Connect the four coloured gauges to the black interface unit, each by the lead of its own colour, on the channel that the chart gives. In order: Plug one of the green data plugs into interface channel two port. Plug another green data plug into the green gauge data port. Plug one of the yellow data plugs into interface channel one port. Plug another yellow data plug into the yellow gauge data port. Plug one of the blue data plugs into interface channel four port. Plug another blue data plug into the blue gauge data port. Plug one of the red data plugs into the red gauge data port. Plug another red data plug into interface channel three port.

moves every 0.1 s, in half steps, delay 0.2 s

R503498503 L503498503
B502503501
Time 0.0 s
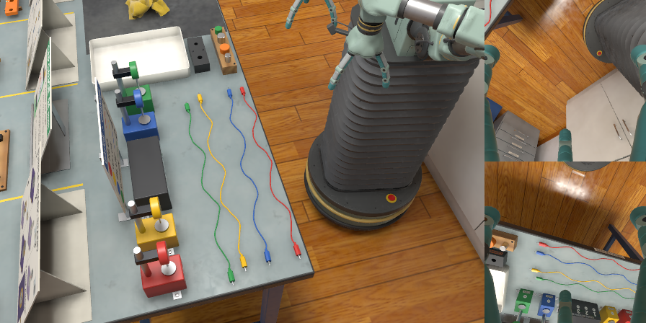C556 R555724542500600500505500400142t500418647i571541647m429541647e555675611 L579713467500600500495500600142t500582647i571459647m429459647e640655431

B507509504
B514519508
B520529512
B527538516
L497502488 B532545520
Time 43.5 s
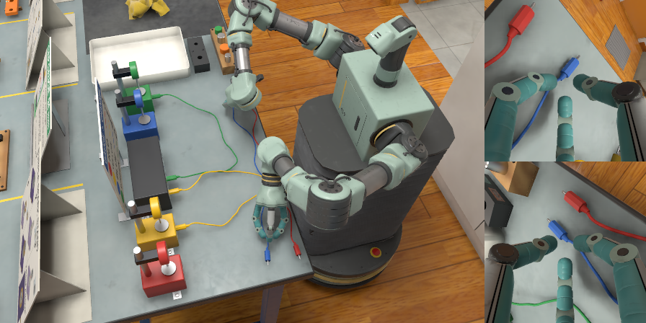C556 R495793522483572567518569430022t500481647i517509647m483509646e506718545 L522793387496572430496430428022t500519647i516490647m484490647e552720371

R485526535 L494526466500486500500
R490526526 L496528476
R495524518 L498524486
R500514509 L499514494
hold
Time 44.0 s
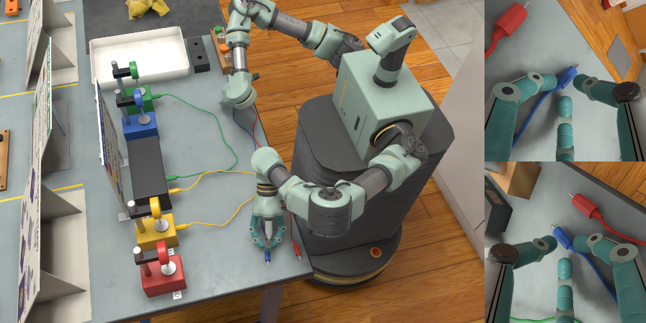C556 R492798528484572568518570430022t500481647i517509647m483509646e506720549 L521798381502572431501431428022t500519647i516490647m484490647e553724368

hold
Rt500505500i496498500m503499500 Lt500496500i496502500m504503500
Ri495498500m504498500 Lt500495500i496503500m505503500
Rt500505500i495498500 Lt500495500i495503500m505503500
Rt500505500i495497500m504498500 Lt500495500i495503500m506503499
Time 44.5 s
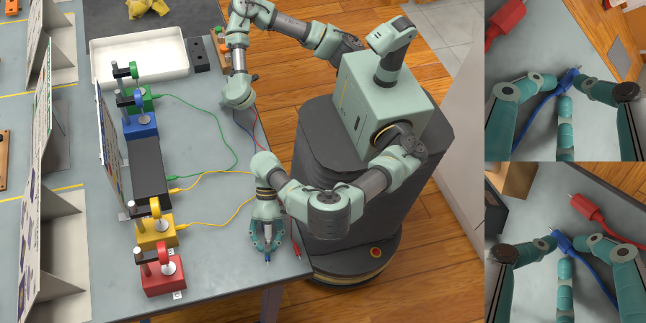C556 R492800529483572568518570430021t500482647i516509647m484509646e505722550 L521800380502572430502430428020t500518647i516491647m484491647e553725368

Rt500505500i495497500m504498500 Lt500495500i495503500m505503499
Rt500505500i495497500m504498500 Lt500495500i495503500m505503500
Rt500505500i495497500m504497500 Lt500495500i499500499m501500500
Rt500506497i492495495m507496496 Lt500497500m500500499
Rm507496495 Lt500495497i490505495m509505495
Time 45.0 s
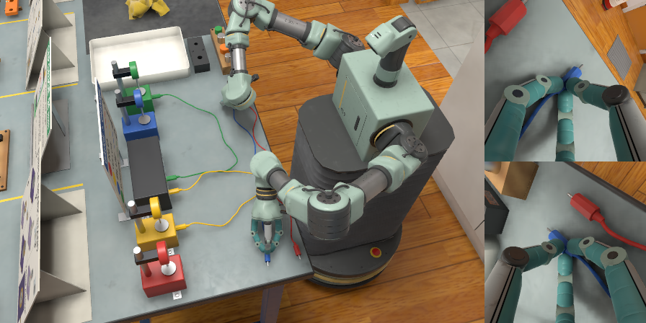C556 R492800529483572568518570430006t500490647i509505647m489506647e505722550 L521800380502572431502430428005t500510647i510495648m491495647e553725368

Ri493497495 Lm509505495
Rt500505498i493497497m506497497
Ri493497497m507497497 Lt500495497i492504496m508504496
Lt500494497i491504495m509504495
Rm506497497 Lt500493496i490505494m510505494
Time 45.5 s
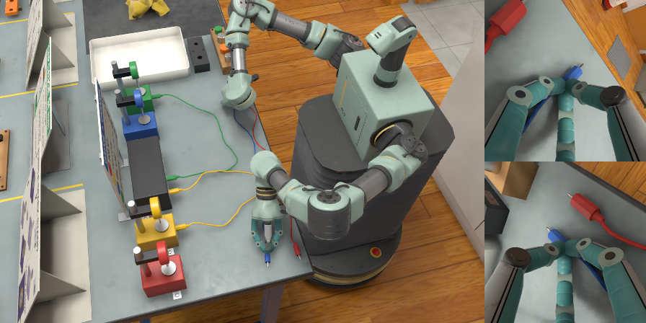C556 R492800529483572568518570430000t500493646i507503646m491504645e505722550 L521800380502572430502430428000t500508646i507497646m493497646e553725368

R498498501 L500498500i489505493m511505493
R488494498 L490492498t500492496i488506493m512506493
R474490496498496501500 L476484495501502502500t500491495i487507492m513506492
R462482492497484503500t500506497i492496495m507496496 L457474492502508504500t500490495i486507491m514507491
R456476489495470504500i491495495m508495496 L443466494502518506500t500490494i485508490m515508490
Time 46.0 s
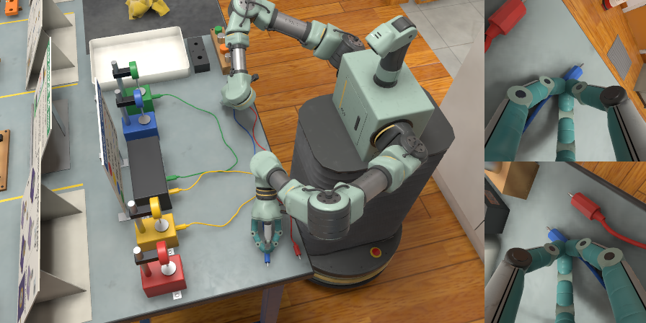C556 R491799529483572568518570430000t500493646i507504646m492504646e505722550 L520800380502572431502430428000t500507646i507497646m493497646e553725368

R452472486494460507500t500507496i490494494m509495495 L425458504501528506500t500489494i483508490m516508490
R451472486494456507500t500508496i489494493m511494494 L414452518501536508500i483509489m517509489
R451474486492454508500t500509495i487493492m512494493 L409452542502540510500t500488493i482509488m518509488
R451474486492454508500i486492491m513493492 L412456564504542509500t500487493i481510487m519510487
R452474484492456508500t500510494i485492490 L422462586504542509500t500486492i480510486m520510486
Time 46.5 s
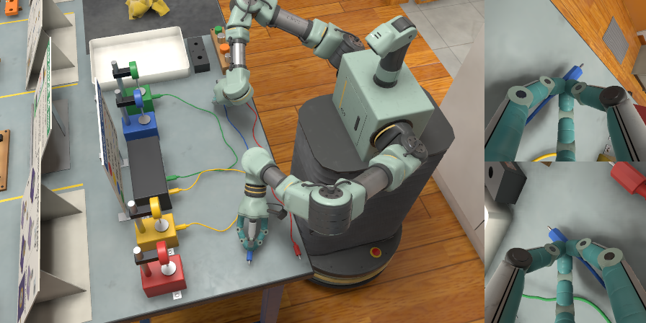C556 R481795526468573560530568433000t500494646i507504646m492504646e507717552 L507793379490573432494431428000t500507645i507497646m493497646e553722370

R452474484494456507500t500511494i484491490m515492491 L431468597504542509500t500485491i479511485m521511485
R452474479494456507500t500512493i483491489m516492490 L439474607505544511500i478511484m522511484
R453472477494454507500i482490488m517491489 L445480611505544511500t500484490i477512483m523512483
R457472471492454508500t500513492i481490487m517491488 L451484613505544511500i476512482m524512482e468502547
R461472469492454508500t500514492i480489486m518490487 L453488614504542509500t500483489i475513481m525513481
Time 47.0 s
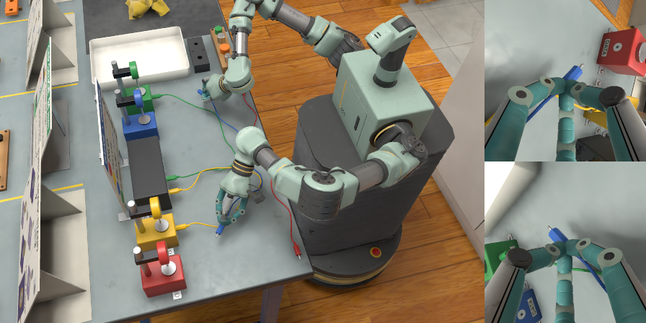C556 R469790522447574542548567443000t500494646i507503647m492504646e510715559 L489785397465573441476432430000t500506645i507497646m493497646e548719377

R463474466492456508500t500515491i479489485m519490486 L456488615504542509500t500482488i474513479m526513480
R467476460492456508500i478488484m520489486 L457492617504542509500i473514479m527514479
R471480454492456508500t500516490i477488483m521489485 L458494614504544509500t500481487i473514477m527514478
R476484449494454507500i476487482m522488484 L458498614505544511500t500480487i472515477m528515477
R480488448494454507500t500517489i475487481m523488483 L458500614505544511500t500480486i471515476m529515476
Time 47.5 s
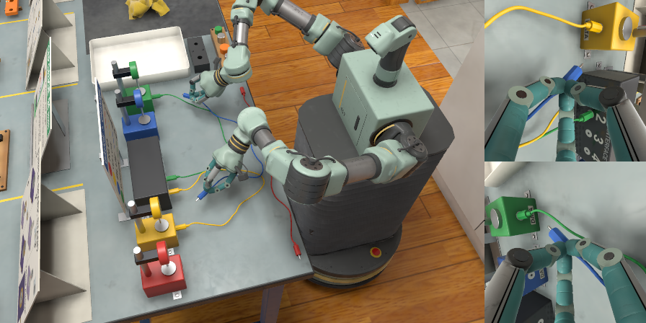C556 R460785514433572518561567458000t500495645i507503646m492503646e513717568 L477783423444571458459432439000t500506645i507497646m493498646e541720388

R481494447494454507500t500518488i475486480m524487482 L456504615505542511500t500479485i470516474m530515474
R480504448492456508500t500519488i474486479m525487481e495534519 L454510609504542509500i469516473m530516473
R477512451492456508500t500519487i473485478m526487480e495538518 L453514603504540509500t500478484i469516472m531516472
R473524457492456506500t500520487i472485477m526486479 L451522584504538509500t500477484i468517471m532517471
R472530464492456506500t500521486i471484476m527486478 L453526564505532507500t500477483i467517470m533517470
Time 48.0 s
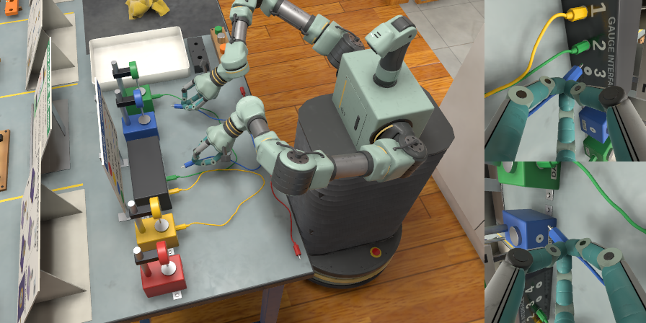C556 R455783503428569493569569476000t500495645i507503646m492503646e513722573 L468783446430568478448430451000t500505645i507498646m493498646e534726397

R468532477493464505500t500521485i470484474m528485476 L459528535504524505500t500476483i467518469m533518469
R469526485495472504500t500522484i470483473m529485475 L466524512502514504500t500475482i466518468m534518468
R482514493t500523484i469483472 L480514500t500475481i466518467m534518467
R494504496t500523483i468482471m530484473
Rt500524483i467482470m531484472 L501498497501502502500
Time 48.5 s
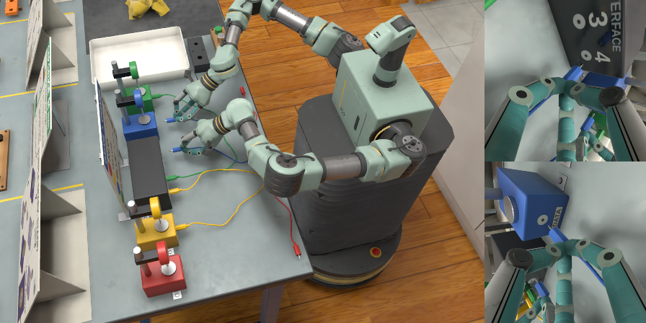C556 R447790495432565467571571495000t500496645i507503646m492503646e512732577 L456790462424565499440429463000t500505645i507498646m493498646e530736401

Rt500524482i467482469m532483471
Rt500525481i466481467m532483470
Rm533482469
hold
hold
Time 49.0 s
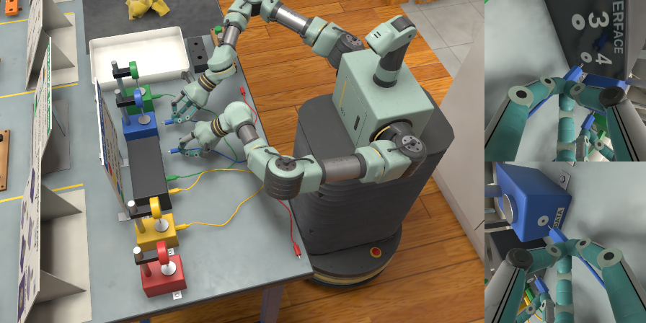C556 R446791494433565464570571496000t500496645i507503646m492503646e512733578 L455790462423564500440428464000t500505644i507498646m493498646e530738400

R503496497
hold
hold
R498496494499498503500 L496498495501498497500
R492496492500498504500 L491498493502498495500
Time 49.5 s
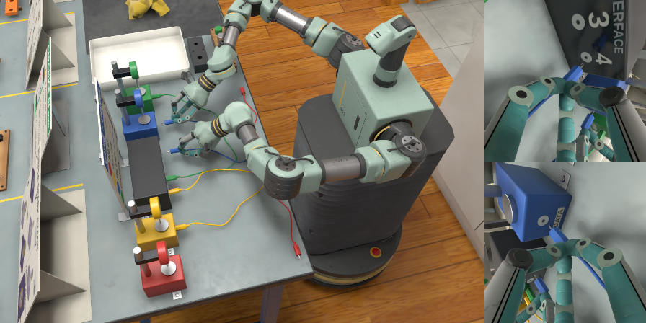C556 R446791494433565464570571496000t500496645i507503646m492503646e512733578 L455790462423564500440428464000t500505644i507498646m493498646e530738400

R490496491 L489498494502498495500
R491496493 L489498494
R489496496 L489498496
R489496496 L489496494
R487496495 L487496495
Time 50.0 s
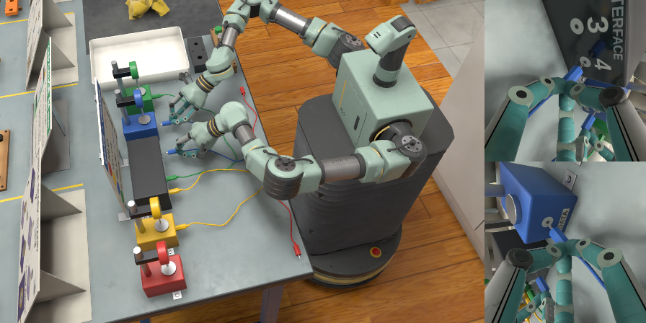C556 R444791493432564464569572497000t500496645i507503646m492503646e511734577 L453791461425566500439430463000t500505644i507498646m493498646e530738400

R487496495 L487496495500500500500
R489496496t500525481
Lt500476482
L496498495
hold
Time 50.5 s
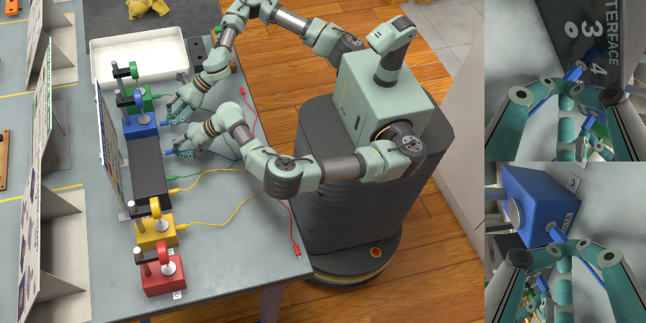C556 R442790493432564464569572497000t500496645i507503646m492503646e511734576 L450791461425566500438430463000t500504644i507497646m493497646e529739401

hold
hold
R494496496e496496491 L494498496
R487496495e494496487 L487498495
R480496493 L481498491
R475498493m533482469 L476498489
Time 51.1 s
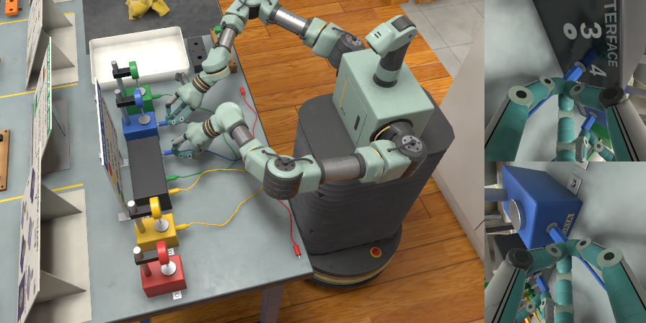C556 R441791492432564464569572497000t500496645i507504646m492503646e510734575 L449791461425566500438430463000t500504644i507497646m493497646e529739401

R475498493499500503500 L477500488
R481500495 L482500488e498500505
R492496497i465480466 L495500493
R499498498 L500500496
R503498497 L506500498
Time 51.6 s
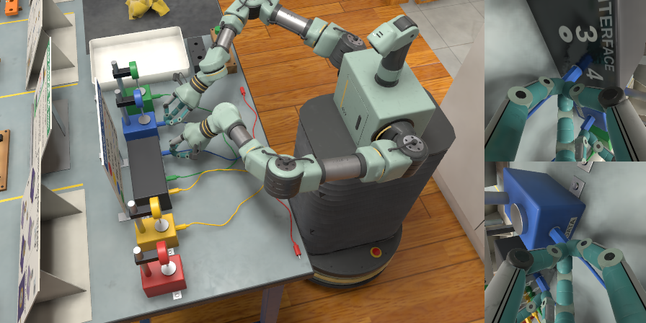C556 R439791492432564464570572496000t500497644i507504647m492504646e510734574 L448791460426567500438431463000t500504644i507496646m493496646e529740402

R506498498 L508498499
hold
hold
L506498498
hold
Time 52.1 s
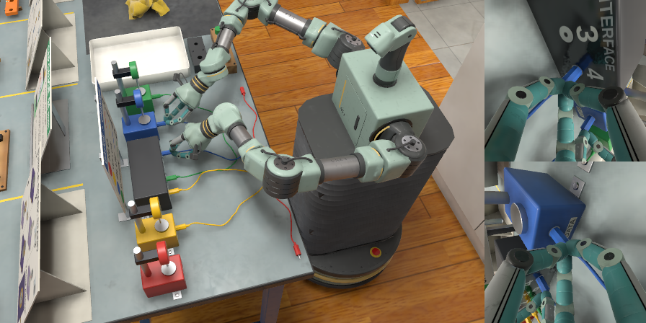C556 R440791492432563463569572496000t500497644i507504647m492503646e510734575 L448791460425566500439430463000t500504644i507497646m493497646e529739402

hold
R503496497t500521484i469482471m530484473 L504498498t500479485i469517471m531517471
Rt500508493i483490486m517492487 Lt500493494i483509486m517509486
Rt500491500i502501497m498502498 Lt500509501i502498498m498498498
R506492498t500486502i509506500m491507501 L508492499t500514503i509493501m491494501
R516480502i510507501 L517478499t500512503i511492502m491493502
R527466506500502500500i509507502 L532464497500496500500i508495502m492494502
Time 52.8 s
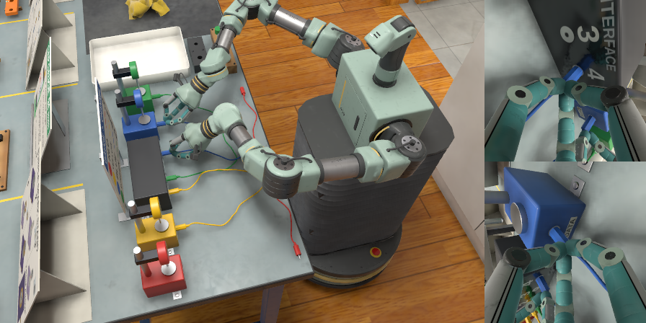C556 R440791492432563463569572496000t500493644i508503645m492503645e510734575 L448791460425566499439430463000t500507644i507497645m492497645e529739402

R542458512504516498500t500497501i504502501 L552456489499486498500m497498500
R553458516505530496500i501500500e507452486 L573456477498472494500
R563466519506540493500i499499500e503444472 L589464459497462493500
R566474522506544493500 L597472447496456491500
R569482523508546492500 L600482439498452490500
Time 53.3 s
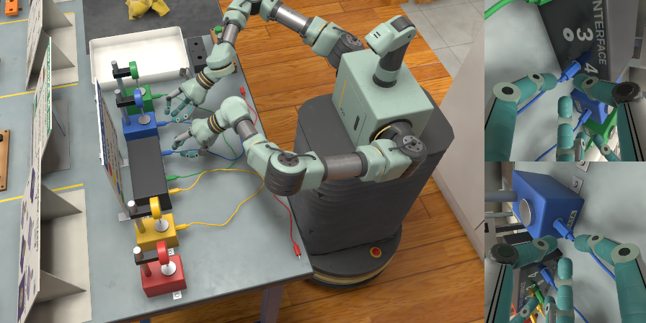C556 R445785494430564469569572492023t500481647i517510646m484510646e512729576 L455785459426567494441431459022t500519647i517490647m484491646e531732400

R569486524508546492500 L599488436497452488500
R568490527508546492500 L597494432495452489500
R568494527508546492500 L596496430495452489500
R569498529508546492500 L595498428496452491500
R567498528508546492500e500460444 L595500426496452491500
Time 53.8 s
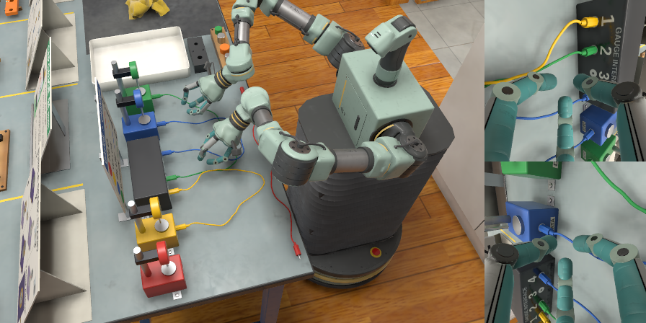C556 R460781500427569496567569472022t500481647i516509646m483510646e513718568 L476781446437571469453433442022t500519647i517490647m484491646e536720400

R567500530508544492500 L594502425496452491500
R567502528508544492500 L592504425495452489500
R567504530508546492500 L591506424495452489500
R565506529508546492500 L589508424496452491500
R565508529508546492500 L589510424496452491500
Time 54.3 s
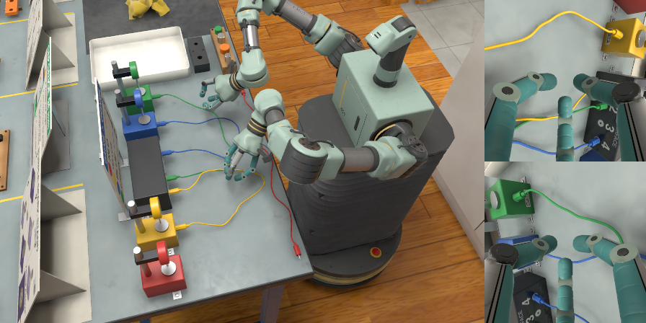C556 R473781507433572520559568456022t500481647i516509646m483510646e513710558 L495781431454573450469434432022t500519647i517490647m484491646e540714396

R563510529506544493500 L589510423498452490500
R564512531506544493500 L589512423498454490500
R564512531506544493500 L589514423496454491500
R564514531508546492500 L587516423495454489500
R562518532508546492500 L585518424495452489500
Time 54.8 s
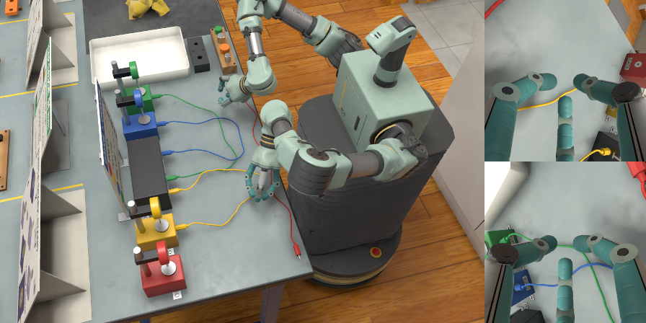C556 R487784514448573544545567442022t500481647i516509646m483510646e512708550 L515784414479574436490434426022t500519647i517490647m484491646e544713388

R559524531508546492500 L579522426496454491500
R557528530506544493500 L574526433497460493500
R546532526506536493500 L558528447498468494500
R535532520505528496500 L541528463498478494500
R520522511 L522520480
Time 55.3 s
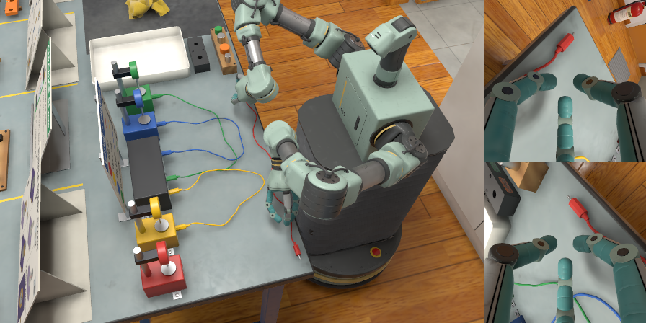C556 R502789522472572563525569432022t500481647i516509646m483510646e508713546 L535789396510573432513431428022t500519647i517490647m484491646e550718375

hold
hold
R503498501
hold
hold
hold
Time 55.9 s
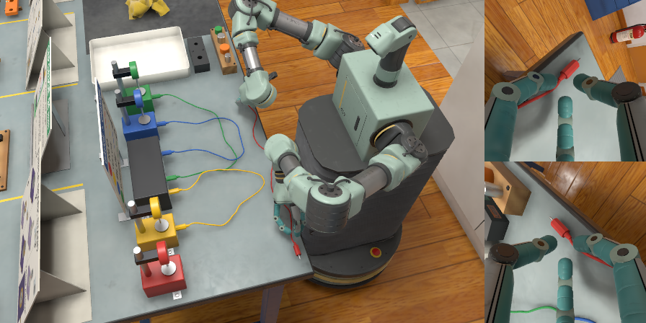C556 R506793525482571568518570431022t500481647i516509646m483510646e506718546 L541793391518572433518430430022t500519647i517490647m484491646e552722370

R501500502
L502498504
hold
R501498502
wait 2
R497504514 L503504488
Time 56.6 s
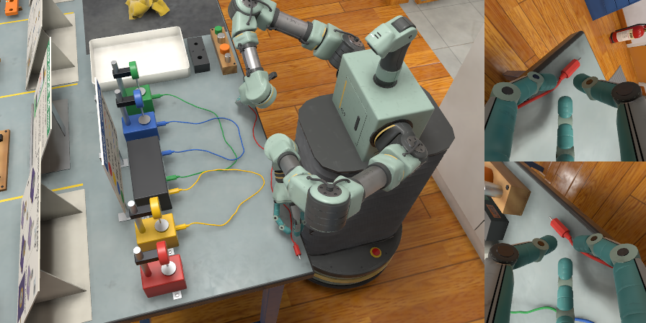C556 R506793525482572567518570431022t500481647i516509646m483510646e506718546 L541793391518572433518430430022t500519647i517490647m484491646e552722371

R492510527499502498500 L506512473501500502500
R490520537 L506522463501502502500
R490526537497502499500 L506528465
R492528527 L504528474
R495524519 L504524483
R499514507 L503514492
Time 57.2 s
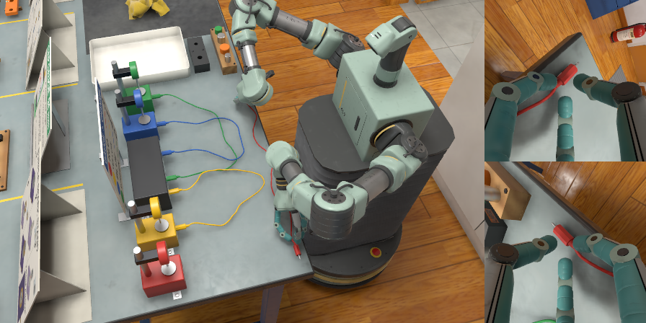C556 R504796530483572567518569430022t500481647i516509646m483510646e506720551 L541796386517572433518431430022t500519647i517490647m484491646e555724367

R502506504
L503500501
Rt500505500i497498500m503498500 Lt500495500i496502500m503502501
Ri496498500m504498500 Lt500494500i495503500
Rt500506500i496498500m504498500 Lt500494500i495503500m504502500
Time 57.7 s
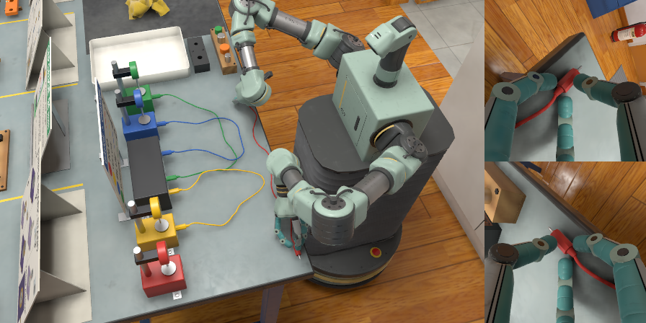C556 R504800532483572567518569430022t500481647i516509646m483510646e506723553 L541800384517572433517431430022t500519647i517490647m484491646e555726365

Rt500506500i496498500m504498500 Lt500494500i495503500m505503500
Rt500505500i496498500m504498500 Lt500494500i495503500m505503500
Rt500506500i496498500m504497500 Lt500494500i495503500m505503500
Rt500502499i499499499m501499499 Lt500494497i493504496m507504496
Rt500506496i493496495m507496495 Lt500494496i492505495m508505495
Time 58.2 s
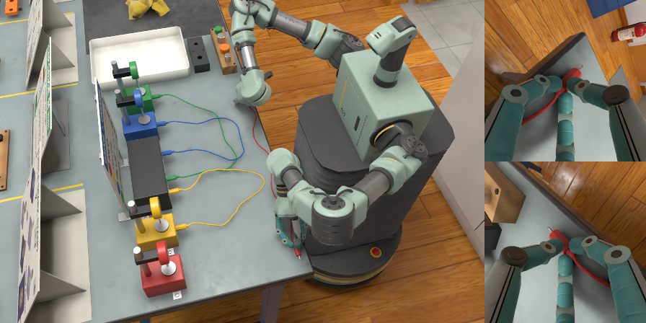C556 R504800532483572567518569430009t500489647i512507647m488507647e506723553 L541800384517572433518431430008t500510647i511494647m489494647e555726365

Rt500508496i491495495m509495495
Ri493496497 Li494502497m506502497
Rm506497498 Li495502497m505502497
hold
hold
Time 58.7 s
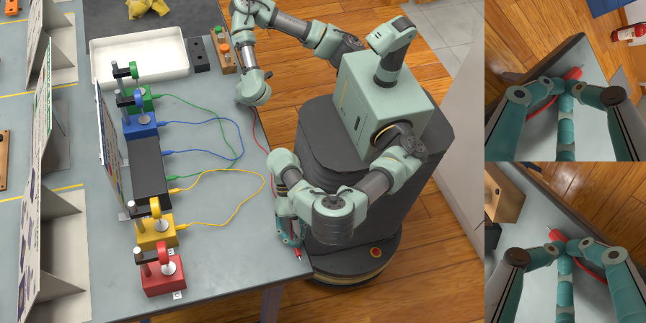C556 R504800532483572567518569430002t500493646i508504645m491505645e506722553 L541800384517572433518431430000t500507646i507496646m492496646e555726365

R490492498 L489492496500502500500
R477484492500496500500 L477484492501504502500
R460474478499484503500 L463476490500516504500
R452466464495472504500t500505497i493496496m506496496 L456470489501530506500t500496498i493503497m506503497
R447460449494462507500t500506497i492496496m507496496 L452468486501542508500t500495498i492504496m507504496
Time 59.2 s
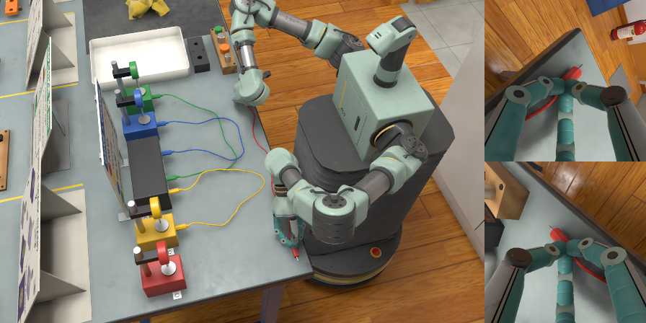C556 R502799532483572567518569430000t500494646i508505645m492505646e506721553 L540799383516572433517431430000t500507646i508496646m492496645e556725365

R448460440492456508500t500507496i491495495m508495495 L452466484502546510500t500494497i491505495m508504495
R450464430492454508500i490494494m510495494 L451468482502546510500t500493496i490505494m510505494
R452468425492454508500t500508496i489494494m511494494 L449470483502544510500t500493496i489506493m511506494
R457472421492454508500t500509495i488493493m512493493 L448472481502544510500t500492496m512506493
R461474419492454508500i487493492m513493492 L448472481502544510500t500492495i487507491m513507492
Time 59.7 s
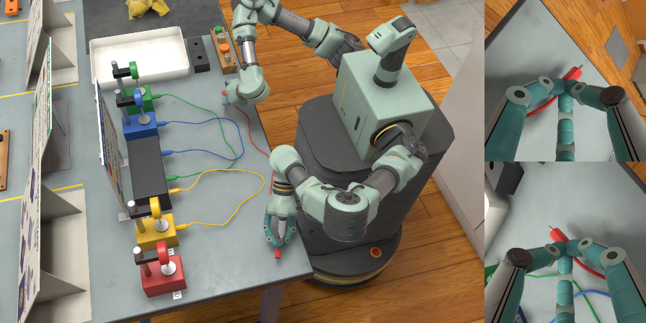C556 R489791519461574555536567435000t500494645i508504645m492504645e508714549 L527792380491573433499432426000t500506645i507496646m492496645e561719364

R464476417492454508500t500510494i486492491m514493491 L447474479502544510500t500491495i486507491m514507491
R466478417492454508500t500511493i485492490m515492490 L447474479502544510500t500490494i485508490m515508490
R466480417493454509500t500512493i484491489 L446478480502546510500t500489494i484508489
R468484416492452508500t500512493i483491489m517491489 L446478480502546510500t500489493i483509488m517509488
R467486414492454508500t500513492i482490487m518490487 L445482478502546510500t500488493
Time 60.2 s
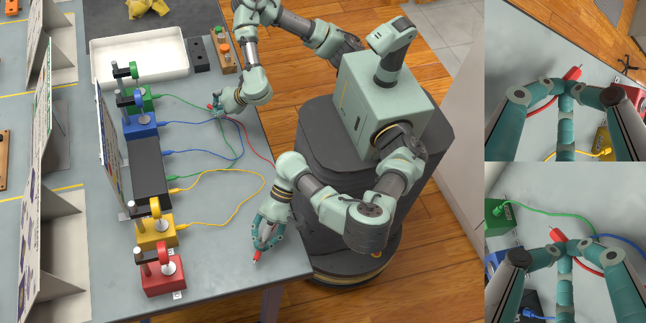C556 R480786500442574534553566447000t500495645i508504646m492504646e509711543 L515787375465573442479433429000t500506645i507497646m492496645e571718356

R469488413492454508500t500514492i481490487 L445484478504544509500t500487492i481510486m519510487
R469490413492454508500t500514491i480489486m519489486e492514486 L444488476504544509500m519510486e548536466
R470492415492452508500t500515491i479489485m520489485 L444488476502544510500t500486491i480511484m520511485
R470496415492452508500t500516490i479488484m521489484 L444494476502544510500t500485490i479511483m521511484
R470500415492454508500t500517489i478488483m522488483 L445498478502544510500t500484490i477512483m523512483
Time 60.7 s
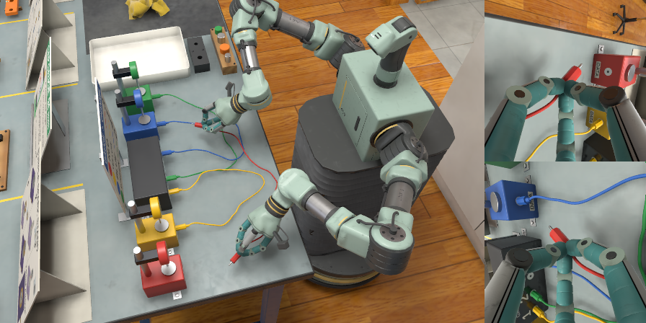C556 R472784480430571508565567464000t500495645i508504646m492504645e508713540 L501784371443571459461433437000t500505645i507497646m492497645e583725348

R468506416492454508500i477487482m523488482 L442506477502546510500i477513482m523512482
R464510417492454508500t500518488i476487481m524487481 L443510479502546510500t500483489i476513481m524512481
R459518426492454508500t500519487i475486480m525487480 L446520480502546510500t500482488i475514480m525513480
R456526438492458506500i474486479m526486479 L449524483502544510500t500481488i474514479m526513479
R457528460493468505500t500520486i473485478m526486478 L456526484501536508500t500481487i473515478m527514478
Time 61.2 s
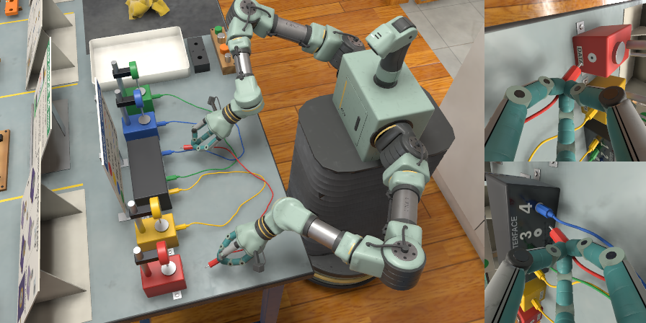C556 R465785460429567480570570485000t500496645i507503645m492503645e504720538 L488785366428568482446431452000t500505644i507497645m492497645e591734342

R464526476495478504500t500521486i473485477m527485477e488544507 L464522487503526507500t500480486i473515476m528514477e487516499
R477514492t500521485i472485476m528485476 L478512494i472516476m528515476
R491506500t500522484i471484474m529484475 Lt500479485i471516474m529515475
Ri470484474m530484474 Li470516473m530516474
Rt500523483i470483472m530484473 Lt500478484i470517472m531516473
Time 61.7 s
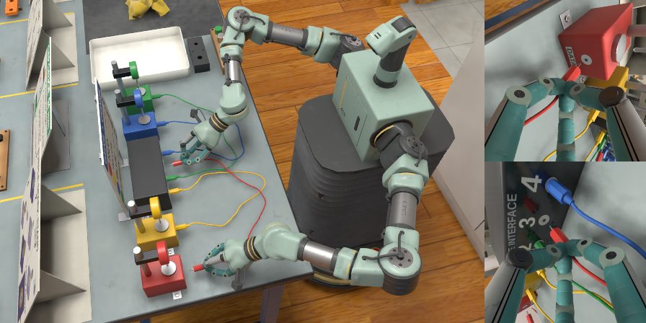C556 R457790452432564464570571496000t500496645i507503645m492503645e501730540 L479790363423564500441428463000t500504644i507497645m492497645e591739341

Rt500524483i469483472m531483472 Lt500477483i469517471m531516472
Rt500524482i468482470m532483471 Li468518470m532517471
Rt500525481i467482469m532482470 Lt500476482i468518469m532517470
hold
L502496506
